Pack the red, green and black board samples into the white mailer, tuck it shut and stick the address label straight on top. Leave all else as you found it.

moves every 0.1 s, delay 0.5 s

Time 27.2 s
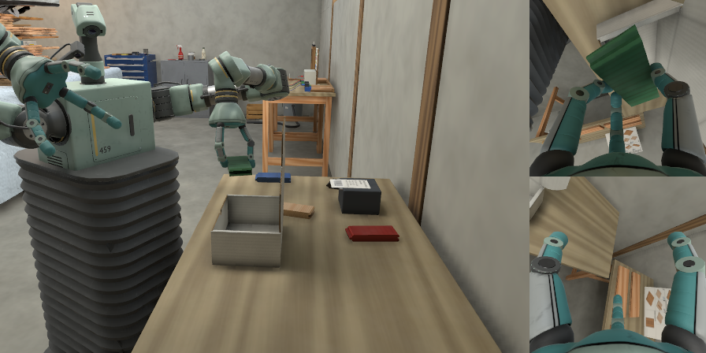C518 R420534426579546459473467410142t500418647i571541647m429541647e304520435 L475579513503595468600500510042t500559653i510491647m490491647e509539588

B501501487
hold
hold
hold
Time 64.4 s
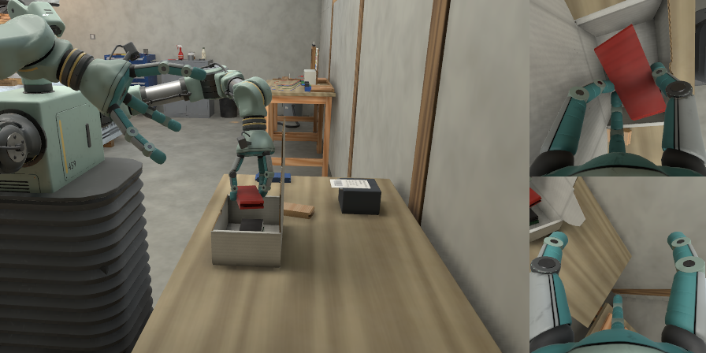C518 R463534423588546508525467409142t500418647i571541647m429541647e362520369 L495593499507594467402500479041t500560653i510492647m490492647e460536582

L499498502
L499498503
hold
hold
hold
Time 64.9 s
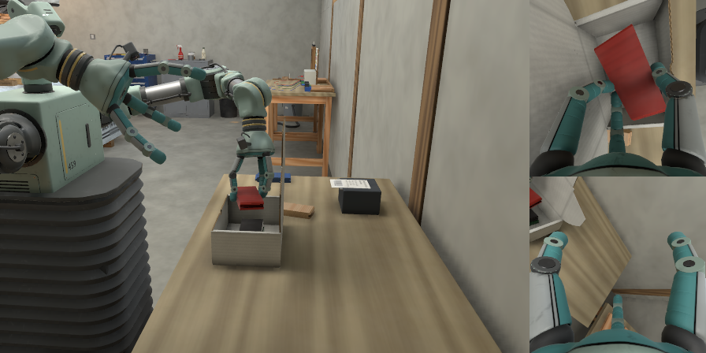C518 R463534423588546508525467409142t500418647i571541647m429541647e362520369 L495593498507594467402500479041t500560653i510492647m490492647e460536582

hold
L500508500501500500500
L500518499503499501500
L500530499
L500536500
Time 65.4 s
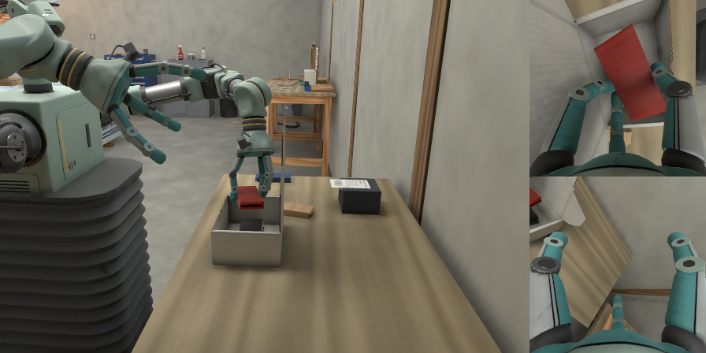C518 R463534423588546508525467409142t500418647i571541647m429541647e362520369 L495593499507594467402500479041t500560653i510492647m490492647e460536582

L500537501
L499535501
L499527501
L498519501
L499511501
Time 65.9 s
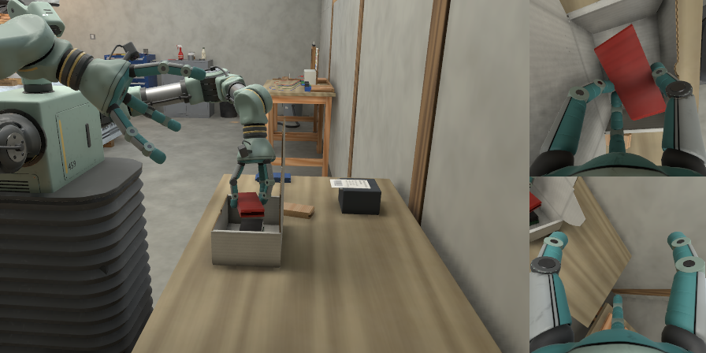C518 R463534423588546508525467409142t500418647i571541647m429541647e362520369 L495599498506595469402500479041t500560653i510492647m490492647e461538581

hold
hold
hold
Lt500513497i504498500m496498500
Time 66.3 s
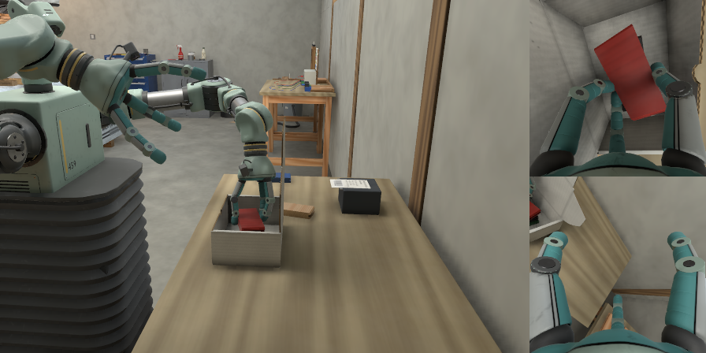C518 R463534423588546508525467409142t500418647i571541647m429541647e362520369 L495610499506595469402499478041t500560653i510492647m490492647e462544580

hold
Lt500513497m496499500
Lt500513496i504498500m496499500
Lt500512496i504498500m495500500
Lt500510496i504498500
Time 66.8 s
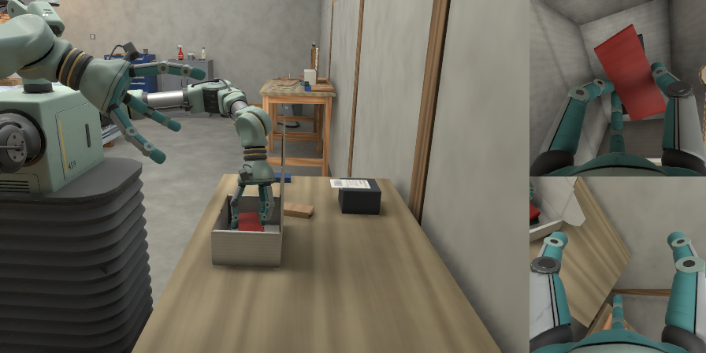C518 R463534423588546508525467409142t500418647i571541647m429541647e362520369 L495612499506595469402500478041t500560652i511493647m491492647e462546580

Lt500507496i503498500m496499499
Lt500504498m496498500
Lm496496500
Lm496496502
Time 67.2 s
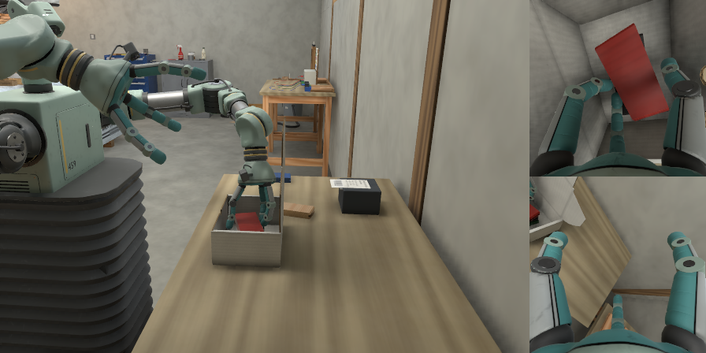C518 R463534423588546508525467409142t500418647i571541647m429541647e362520369 L495612499506595469402499478059t500579648i515490646m487491646e462546580

Lm495494502
Lm496495502
Lm497495502
Lm498497502
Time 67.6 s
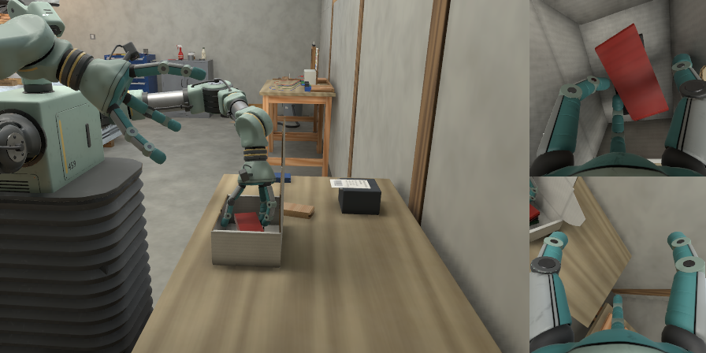C518 R463534423588546508525467409142t500418647i571541647m429541647e362520369 L495612499506595469402499478069t500587644i518489646m484491645e462546580

Lm499499502
R499498499501501500500 Lm499501502
R500498495504503500500 Lm498502502
R501497487509506501500 Lm496502502
R502496478515510501500e495514494 Lm494501502
R503496469522513502500e493519493 Lm492500501
R504497461528517502500e494525492
